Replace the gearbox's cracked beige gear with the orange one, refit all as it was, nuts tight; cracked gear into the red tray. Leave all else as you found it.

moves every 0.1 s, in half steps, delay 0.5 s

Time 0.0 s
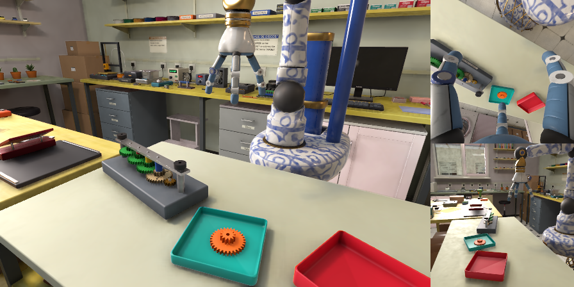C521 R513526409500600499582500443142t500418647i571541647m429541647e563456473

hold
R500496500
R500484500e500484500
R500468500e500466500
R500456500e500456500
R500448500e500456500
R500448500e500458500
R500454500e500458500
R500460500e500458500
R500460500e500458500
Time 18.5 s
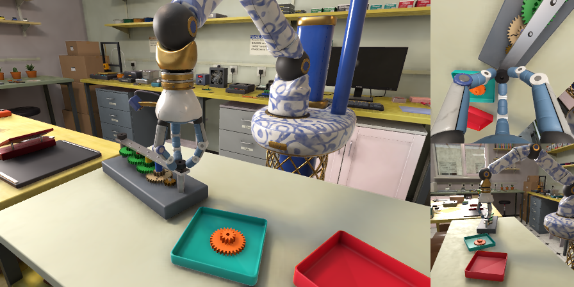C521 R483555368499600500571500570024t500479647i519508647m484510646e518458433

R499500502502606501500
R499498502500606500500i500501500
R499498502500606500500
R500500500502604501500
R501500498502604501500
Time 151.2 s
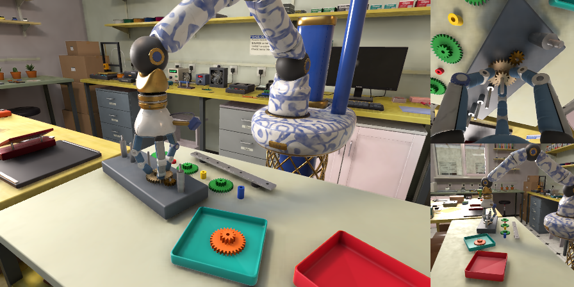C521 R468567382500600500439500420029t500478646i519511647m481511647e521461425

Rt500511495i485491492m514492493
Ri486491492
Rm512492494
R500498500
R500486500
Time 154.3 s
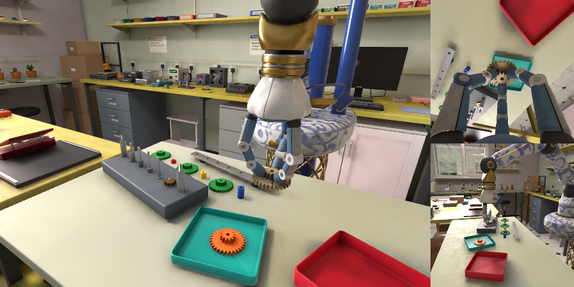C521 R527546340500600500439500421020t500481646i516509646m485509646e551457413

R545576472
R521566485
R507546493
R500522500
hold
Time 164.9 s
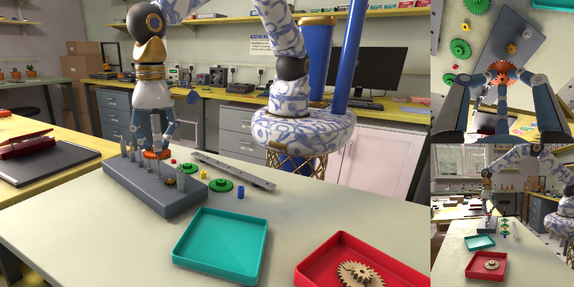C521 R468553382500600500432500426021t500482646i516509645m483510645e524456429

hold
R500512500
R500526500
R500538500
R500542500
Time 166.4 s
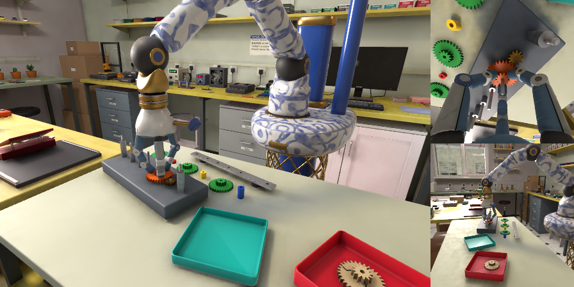C521 R468567382500600500434500425021t500482646i516509645m483510645e521461426

Rt500498500i501501500m499501500
Rt500498500i502501500m498501500
Rt500498500i502501500m498501500
Rt500498500
Rt500497500i502501500m498501500
Ri502501500
hold
R500492500m499500501
R500478500i501501501
R500462500
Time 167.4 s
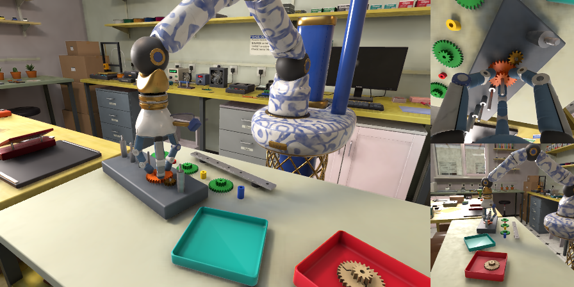C521 R468567382500600500434500425029t500477646i519511646m480512646e521461426

R500450500t500499501
R500444500
R500442500
R517450499
R547466494
R573480490500502500500
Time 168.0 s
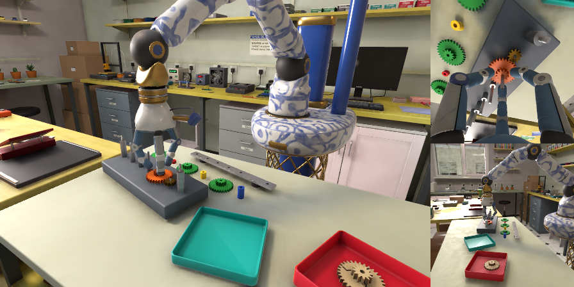C521 R468563382500600500434500425033t500476646i521512647m479512647e522459427

R591490488
R600498489501502498500
R601502487501502498500
R599508488
R598520489500502500500
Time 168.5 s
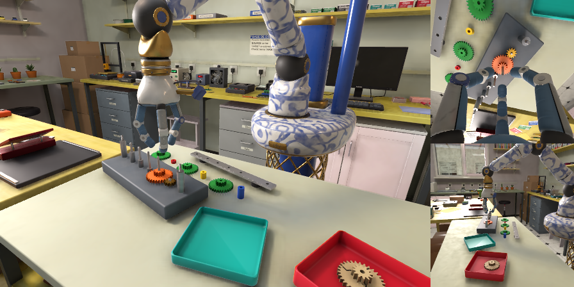C521 R473550381500600500434500425034t500475647i522513647m479512647e528453430

R589540491
R575560491501502498500
R552572493501502498500
R527570496
R510552499
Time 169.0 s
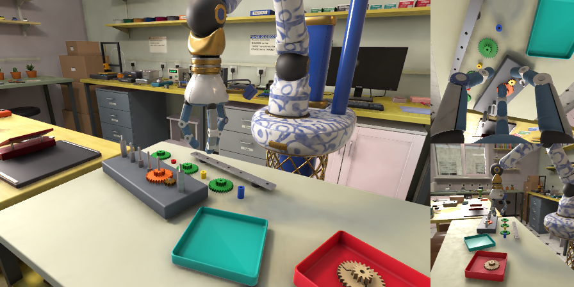C521 R499549378500600500432500426034t500475647i522513647m479512647e541444433

R503530502
R501512503
hold
R498500499
hold
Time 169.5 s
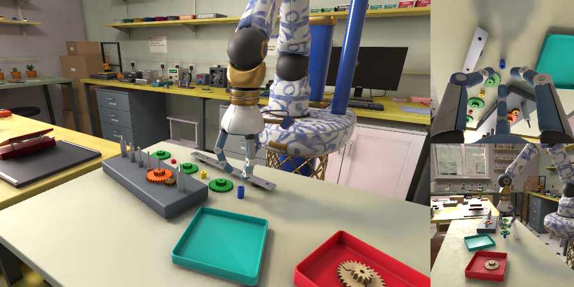C521 R516565376500600500431500428034t500475647i522513647m479512647e546447427

hold
hold
hold
hold
R502514501t500502499i498498499m503499499
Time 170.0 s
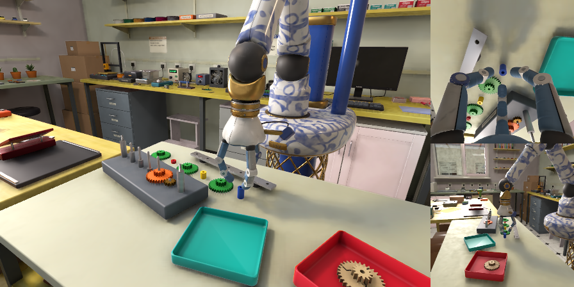C521 R516569376500600500431500428034t500475647i522513647m479512647e545449425

R502528501t500507498i492495497m508496497
R500532500t500502499i498499499m502499499
R500530500t500506498i493496497m507496497
R500518500t500499501i502501501m498501501
Rt500503499i497498499m503498499
Rt500506498i492495497m508495497
Rt500499501i502501502m497501502
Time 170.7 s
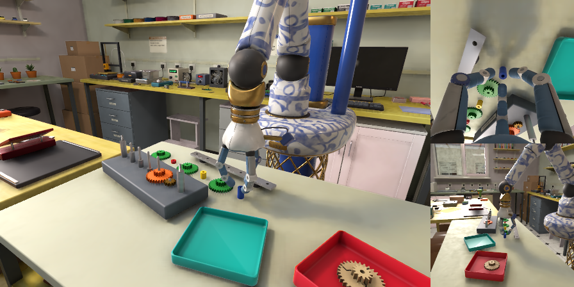C521 R516573376500600500431500428025t500479646i518510645m483510645e544450423

Rt500499502i502502502m498501502
Rt500497502i503502502m497502502
Rt500503499i495497498m505497498
Rt500502500i499499500m501500500
Rt500504500i497498501m503498501
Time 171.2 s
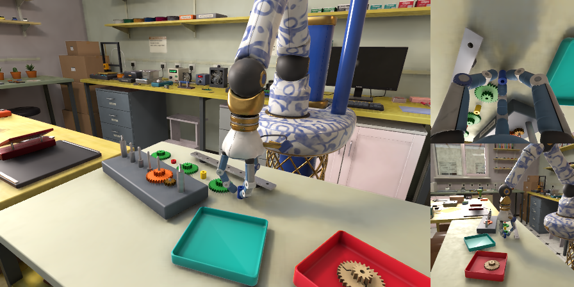C521 R516576376500600500431500428014t500483644i513507644m488507644e543452421

Rt500503501
Rt500504501i497499501m503498501
Rt500505500i496498500m504497500
Rt500502499i498499499m502499499
Rt500504497i494496496m507496496
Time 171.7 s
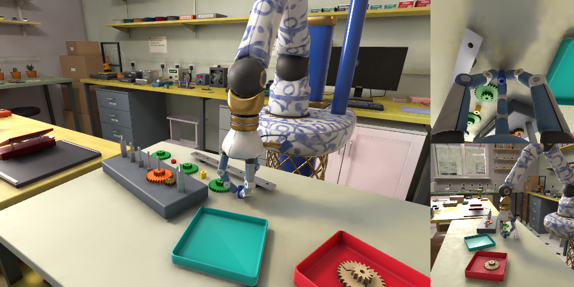C521 R516576376500600500431500428016t500483646i513508645m487508645e543452421

Rt500507495i490494493m511494493
Rt500509495i489493493m512494493
Rt500508496i489494494
Ri490495495m511494494
R500496500
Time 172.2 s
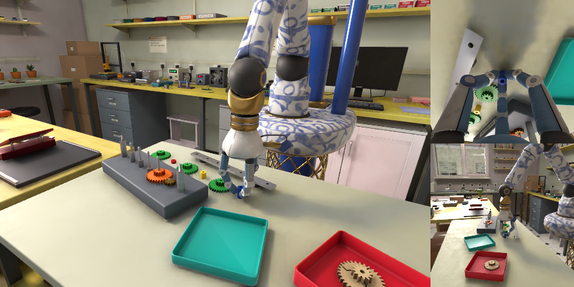C521 R516576376500600500431500428012t500486647i512507647m488507647e543452421

R500484500
R499466502
R494440501
R487416501
R469406504500502500500
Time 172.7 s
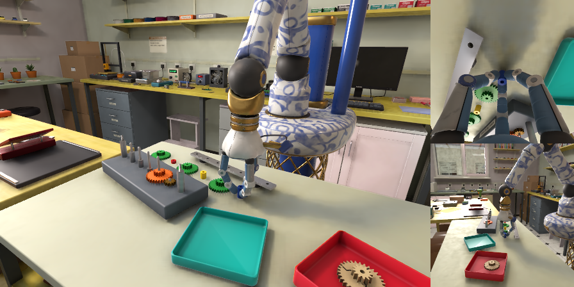C521 R516576376500600500431500428010t500486646i512506646m489506646e543452421

R448412507
R427432510e488492518
R411454512
R400478511
R394494512
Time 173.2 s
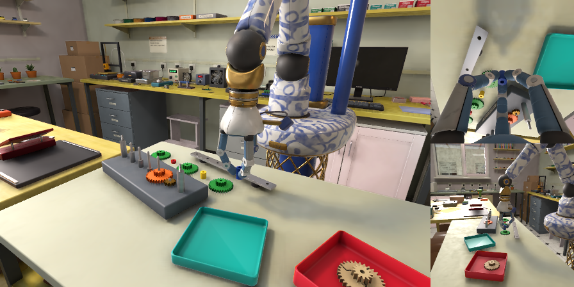C521 R514561376500600500431500428010t500486646i512506646m489506646e545446428

R393502514
R398504515
R410508513
R430514509
R461514505
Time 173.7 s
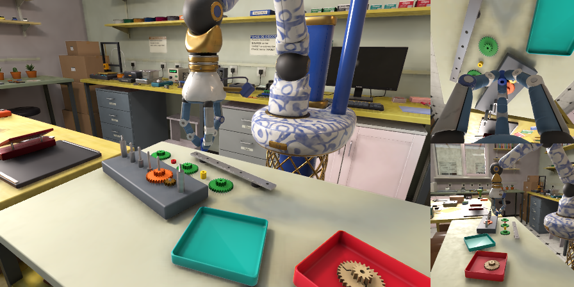C521 R492548379500600500430500428010t500486646i512506646m489506646e540445432

R487512501
R500506500
hold
hold
hold
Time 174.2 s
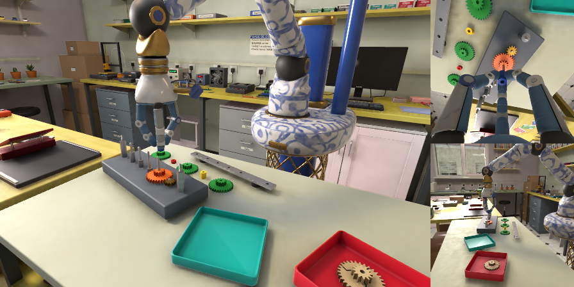C521 R469550382500600500430501428010t500486646i512506646m489506646e526454429

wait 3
R501504498
R499510497
R499512497i489496495m510493494
R501510498
R500508500
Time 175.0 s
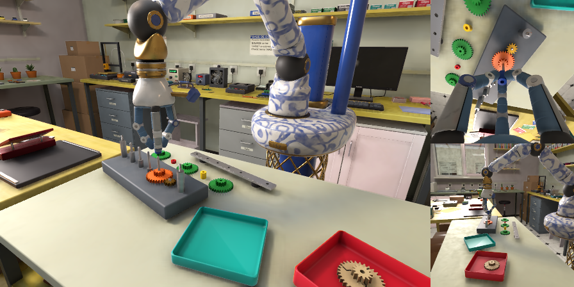C521 R468551382500600500430500428010t500486646i512506646m489506646e525455429

R500506500
R500504500
hold
Rt500507497i490494495m512495494
hold
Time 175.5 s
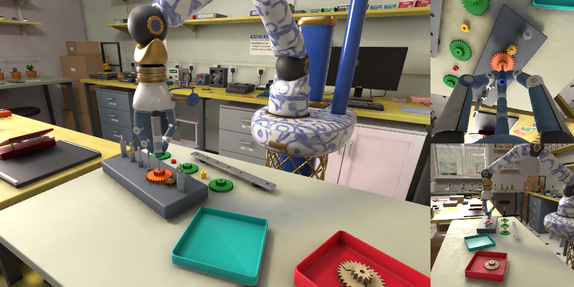C521 R468554382500600500430500428010t500486646i511507646m488506646e525456428

R500500500
R500510500
R502522501
R502530501
R500534500
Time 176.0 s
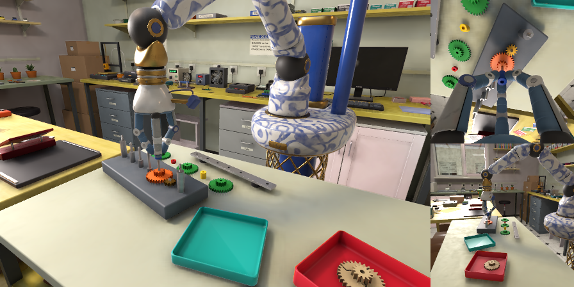C521 R468555382500600500430500428010t500486646i511507646m488506646e524456428

R500528500
R500516500
R502506501
hold
hold
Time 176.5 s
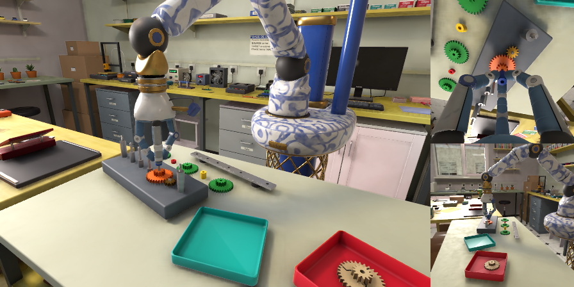C521 R468560382500600500430500428010t500486646i511507646m489506646e524458427

Rt500504498i495497497m506497497
Rt500499500i499500500m501500500
Ri501500500m499500500
Rt500498500i501501500m499501500
Rt500498500i502501500m498501500
Rt500497500i503501500m498501500
Rt500492500i508505500m492505499
Rt500491500i509505500m491506500
hold
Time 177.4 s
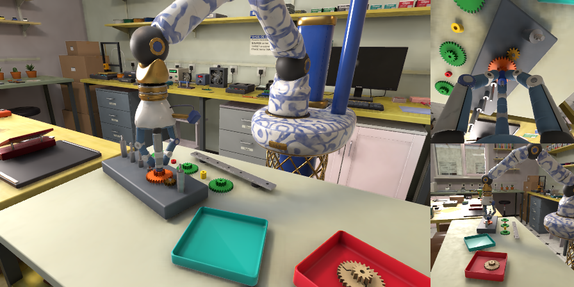C521 R468563382500600500430500428013t500485646i512507647m487507647e523459426

Rt500496500
hold
hold
R500492500
R500478500
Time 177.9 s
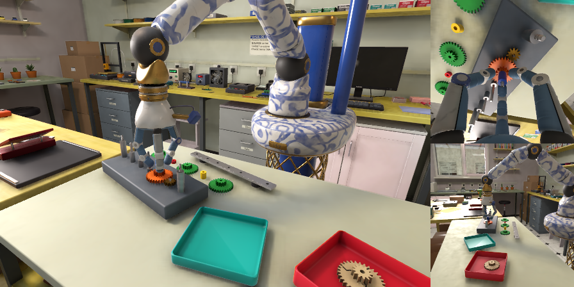C521 R468563382500600500430500428031t500476646i520512647m480512646e523459426

R500464500
R500452500
R517452504
R549464508
R581478512
R594490513
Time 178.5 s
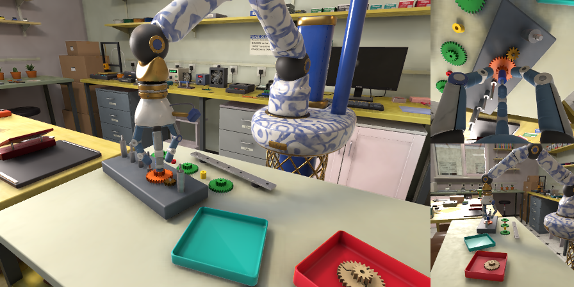C521 R468561382500600500430500428037t500474646i522513647m477513647e523459427

R596502514
R596516514
R587536513
R567560510
R545572508
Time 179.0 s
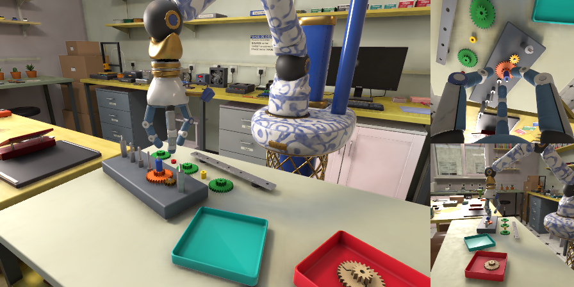C521 R478551383499600500430499428037t500474646i522513647m477514647e531450431

R524570504
R509550501
R502528501
R500512500
R500504500
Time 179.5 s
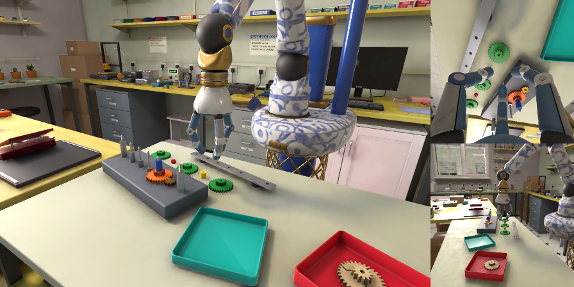C521 R501558387499600500430499428037t500474646i523513647m477514647e542443434

hold
hold
hold
hold
hold
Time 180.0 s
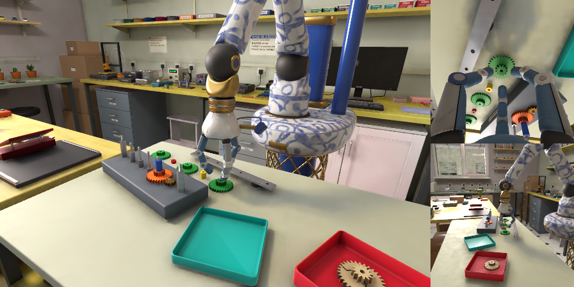C521 R504570387500600500430500428037t500474646i523513647m477514647e539447429

R501512503500498500500
R501526503500496500500
R501530503500496500500
R502528501
R500516500
R500506500
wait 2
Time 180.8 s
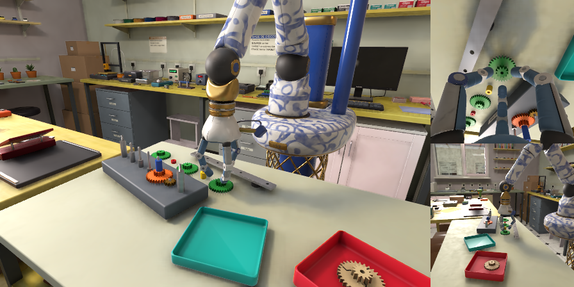C521 R504573387500600500431500427037t500474646i523513647m477514647e538449428

Rt500504500i496498500
hold
Rt500504500i496498500
Rt500504500i496498500
Rt500504500i496498500
Rt500504501i496498500
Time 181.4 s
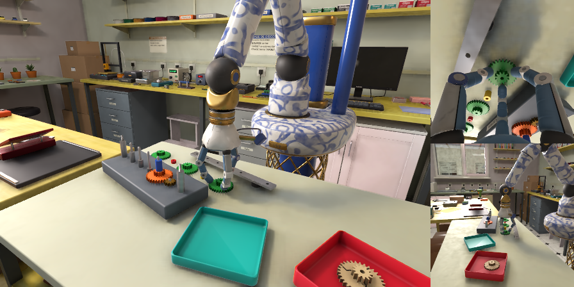C521 R505577387500600500432500427036t500474646i522513647m477513647e537451426

Rt500499500i495497500
Rt500502499i496498498m505497498
Rt500507496i492495495m510494496
Rt500511496i490494494m512493495
Rt500506498i497496498m504497499
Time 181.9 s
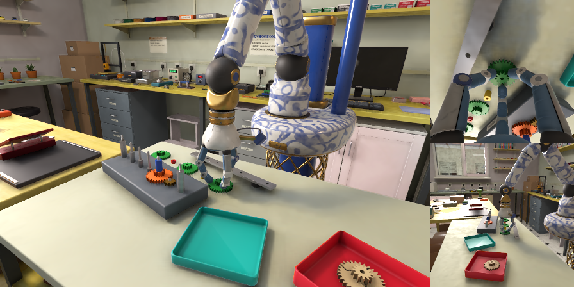C521 R505577388500600500432500427029t500480646i517510647m476514647e537451426

Rt500506497i496494497m504497498
R500492500t500506497i495493497m505497498
R500478500t500507497
R497456501i494493496
R493430500m505496498
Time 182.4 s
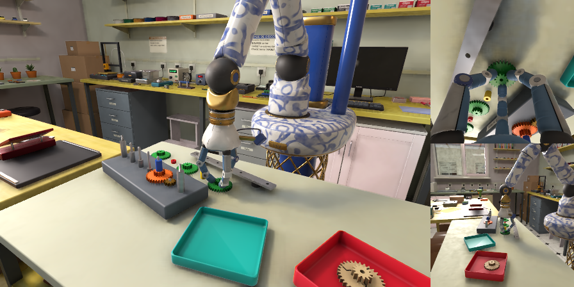C521 R505577388500600500432500427022t500481646i514510645m482511645e537451426

R483414501i493492496
R468410501t500508496m506495497
R447420501501502498500t500510496i491491495m507495497
R425438501i490491494m507495496
R410462503
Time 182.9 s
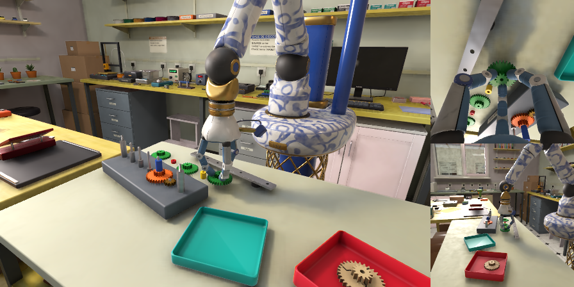C521 R504570388500600500432500427022t500481646i515509646m482511645e538448429

R402484503500502500500
R400498504
R400504504
R407508504
R424512503t500510495i491490494m506495497
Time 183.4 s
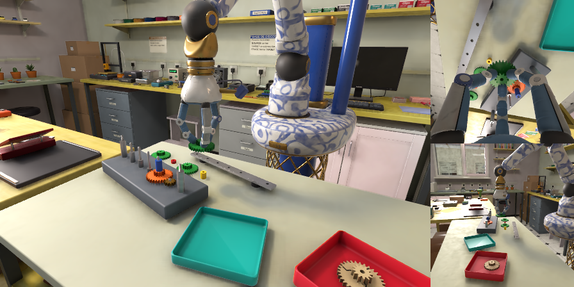C521 R491549388500600500432500427021t500481646i515509646m483510644e539443437

R450514503
R478514500
hold
R503502499
hold
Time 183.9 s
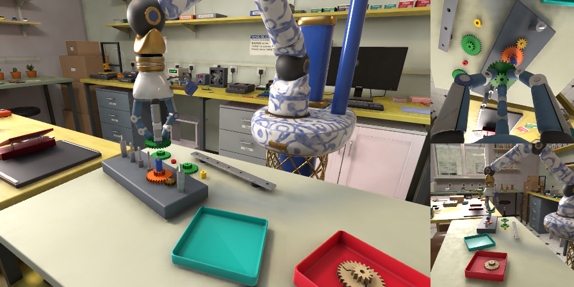C521 R465549389501600500431501428021t500481646i515509646m483510644e525452433

R500500500
hold
hold
Ri491489494m505496498
hold
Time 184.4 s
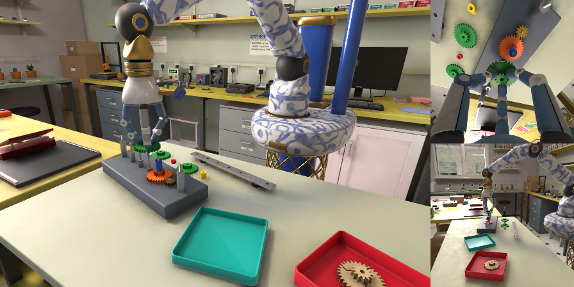C521 R460552389500600500431500428021t500481646i515508646m483510644e521456432

hold
R503504499500508500500
R504508498500516500500
R504510498500512500500
R500510500500506500500
R499508502
R500506500
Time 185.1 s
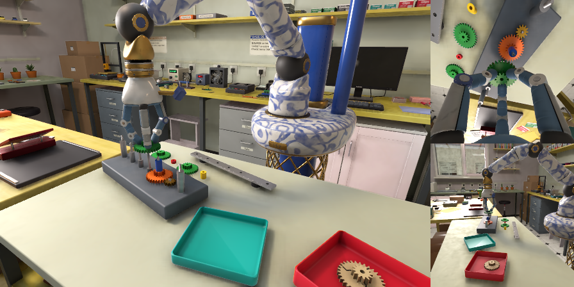C521 R460552389500600500430500428021t500481646i516508646m483510644e521456432

hold
Rm504495498
hold
hold
R500512500
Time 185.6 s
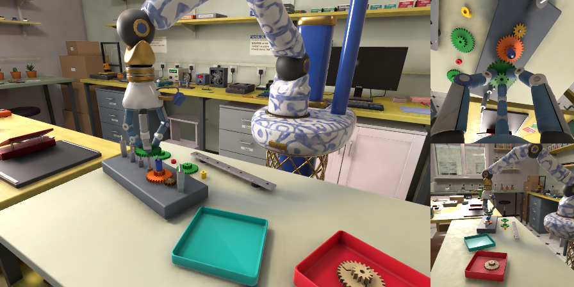C521 R460554389500600500425500434021t500481646i516508646m483510644e521457431

R500524500
R500532500
R502534501
R502528501
R502520501
